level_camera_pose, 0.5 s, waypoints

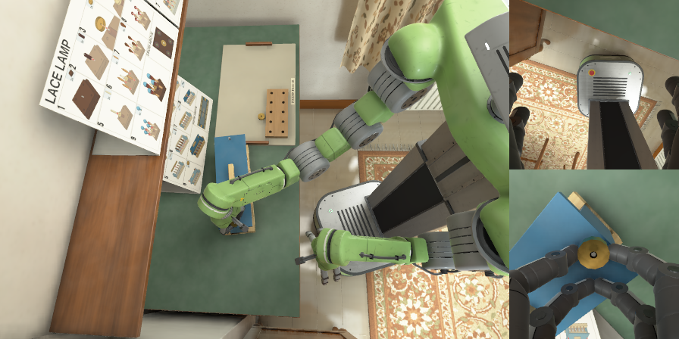R -167 1059 206, -1 100 0, -63 -1 -78, 22, tips 18 -19 146, 18 19 146, -18 5 145, -18 -5 145. L 121 1035 84, -1 100 0, -27 0 96, 126, tips 18 74 147, 18 -74 147, -18 -74 147, -18 74 147. Base. Camera 1213, -8 94 33, 100 8 0
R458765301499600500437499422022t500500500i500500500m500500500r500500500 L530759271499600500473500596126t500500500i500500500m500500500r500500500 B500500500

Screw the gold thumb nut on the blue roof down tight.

R462765302499600500401499514007t500515493i500479490m500481489r500519489 B500500501
